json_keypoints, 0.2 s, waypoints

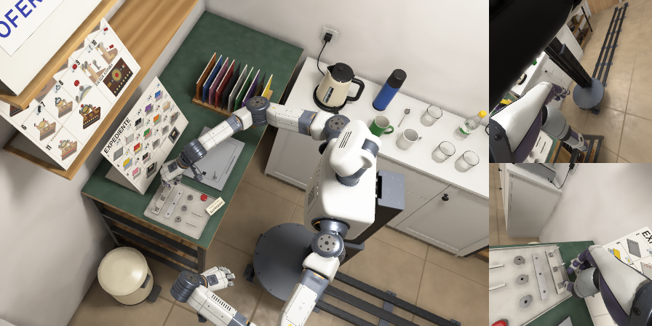R 663 -16 123, 0 1 -100, 86 51 1, 6, tips 15 31 124, 16 62 125, 6 43 74, -10 41 66, -22 39 59. L 398 378 212, 0 0 -100, 82 57 0, 96, tips 15 12 123, 21 -106 124, 4 -106 125, -13 -107 122, -28 -104 102. Camera 398 645 1703, -1 -46 -89, -98 -17 10
{"right": {"points": [662.6, -17.3, 243.1, 651.5, -22.4, 123.0, 673.9, -9.0, 123.2], "thumb": [14.9, 31.5, 124.2], "index": [15.6, 62.1, 125.2], "middle": [6.4, 43.1, 74.3], "ring": [-9.8, 40.6, 65.5], "little": [-21.7, 39.2, 59.2]}, "left": {"points": [397.6, 377.9, 332.4, 445.5, 411.3, 212.6, 350.0, 345.5, 212.2], "thumb": [15.1, 12.0, 123.1], "index": [21.1, -105.7, 124.2], "middle": [4.0, -106.2, 125.3], "ring": [-12.5, -106.9, 121.6], "little": [-28.1, -104.4, 102.2]}}

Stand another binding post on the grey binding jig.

{"right": {"points": [694.2, 6.2, 229.9, 683.8, 0.2, 109.8, 706.1, 13.7, 110.0], "thumb": [14.8, 31.5, 124.3], "index": [15.5, 62.5, 125.2], "middle": [6.3, 43.1, 74.3], "ring": [-9.8, 40.7, 65.4], "little": [-21.5, 39.1, 59.2]}, "left": {"points": [397.9, 378.4, 331.9, 445.8, 411.6, 212.0, 350.2, 345.8, 211.7]}}
